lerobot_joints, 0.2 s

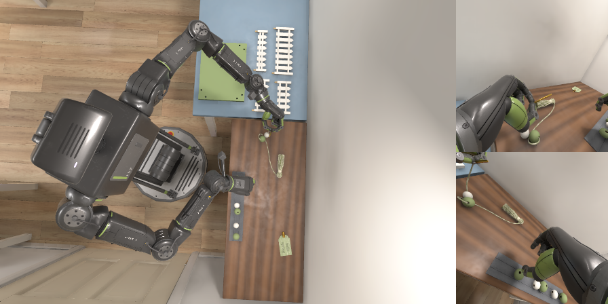R joints 59 5 -79 92 21 -78 58, 483 109 97, 11 -4 -99, 91 41 8, 27, tips 15 18 124, 15 75 125, 6 44 74, -10 40 66, -21 39 60. L joints -2 69 -22 90 -13 20 130, 490 361 112, 34 -77 -55, -94 -24 -24, 0, tips 18 -38 106, 19 -50 108, 7 -44 63, -10 -42 56, -22 -42 51. Torso joints 461. Base. Camera 415 82 1263, -5 10 -99, 89 46 0
{"right_j1.pos": 58.6, "right_j2.pos": 5.3, "right_j3.pos": -79.5, "right_j4.pos": 92.3, "right_j5.pos": 21.1, "right_j6.pos": -78.4, "right_j7.pos": 57.9, "right_grip.pos": 28, "right_thumb_x.pos": 14.6, "right_thumb_y.pos": 17.8, "right_thumb_z.pos": 124.3, "right_index_x.pos": 14.8, "right_index_y.pos": 75.2, "right_index_z.pos": 124.9, "right_middle_x.pos": 6.4, "right_middle_y.pos": 43.9, "right_middle_z.pos": 74.2, "right_ring_x.pos": -10.1, "right_ring_y.pos": 39.9, "right_ring_z.pos": 66.2, "right_little_x.pos": -21.1, "right_little_y.pos": 38.9, "right_little_z.pos": 59.7, "left_j1.pos": -1.5, "left_j2.pos": 68.8, "left_j3.pos": -21.5, "left_j4.pos": 90.2, "left_j5.pos": -13.0, "left_j6.pos": 20.0, "left_j7.pos": 129.9, "left_grip.pos": 0, "left_thumb_x.pos": 18.0, "left_thumb_y.pos": -38.0, "left_thumb_z.pos": 105.8, "left_index_x.pos": 19.3, "left_index_y.pos": -50.4, "left_index_z.pos": 107.6, "left_middle_x.pos": 6.6, "left_middle_y.pos": -44.5, "left_middle_z.pos": 62.9, "left_ring_x.pos": -10.3, "left_ring_y.pos": -42.1, "left_ring_z.pos": 56.1, "left_little_x.pos": -21.9, "left_little_y.pos": -41.9, "left_little_z.pos": 51.1, "t1.pos": 461.2, "forward.pos": 0.0, "left.pos": 0.0, "turn_left.pos": 0.0}

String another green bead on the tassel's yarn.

{"right_j1.pos": 61.0, "right_j2.pos": 3.8, "right_j3.pos": -83.8, "right_j4.pos": 91.3, "right_j5.pos": 21.1, "right_j6.pos": -84.3, "right_j7.pos": 56.4, "right_grip.pos": 28, "right_thumb_x.pos": 14.8, "right_thumb_y.pos": 17.9, "right_thumb_z.pos": 124.4, "right_index_x.pos": 14.7, "right_index_y.pos": 74.9, "right_index_z.pos": 124.9, "right_middle_x.pos": 6.4, "right_middle_y.pos": 44.0, "right_middle_z.pos": 74.3, "right_ring_x.pos": -10.2, "right_ring_y.pos": 39.9, "right_ring_z.pos": 65.7, "right_little_x.pos": -20.8, "right_little_y.pos": 38.8, "right_little_z.pos": 59.6, "left_j1.pos": -1.5, "left_j2.pos": 68.8, "left_j3.pos": -21.5, "left_j4.pos": 90.2, "left_j5.pos": -13.0, "left_j6.pos": 20.0, "left_j7.pos": 129.9, "left_grip.pos": 0, "left_thumb_x.pos": 19.7, "left_thumb_y.pos": -47.1, "left_thumb_z.pos": 100.7, "left_index_x.pos": 21.3, "left_index_y.pos": -42.8, "left_index_z.pos": 103.3, "left_middle_x.pos": 6.6, "left_middle_y.pos": -44.6, "left_middle_z.pos": 62.9, "left_ring_x.pos": -10.1, "left_ring_y.pos": -41.9, "left_ring_z.pos": 56.2, "left_little_x.pos": -21.3, "left_little_y.pos": -41.0, "left_little_z.pos": 51.7, "t1.pos": 461.1, "forward.pos": 0.0, "left.pos": 0.0, "turn_left.pos": 0.0}
